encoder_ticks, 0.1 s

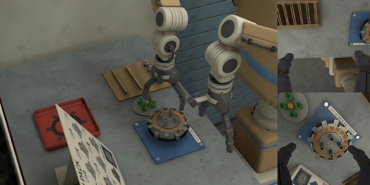R joints 111 8 -111 100 -69 16 52, 366 -104 138, 0 0 -100, -64 77 0, 111, tips 0 -68 146, 0 60 147. L joints 130 21 -110 112 -71 32 -90, 346 172 249, 0 0 -100, 0 -100 0, 126, tips 0 75 146, 0 -74 147. Torso joints 501. Base. Camera 859 921 1128, -28 -71 -64, -92 39 -3
3309,2135,790,3191,1265,2227,2643,111,0,-68,146,0,60,147,3532,2285,798,3326,1236,2409,1028,126,0,75,146,0,-74,147,501,0,0,2048

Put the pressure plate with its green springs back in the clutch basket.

3321,2187,768,3231,1277,2222,2517,93,0,-58,146,0,49,147,3533,2285,798,3327,1236,2409,1028,126,0,75,146,0,-74,147,501,0,0,2048
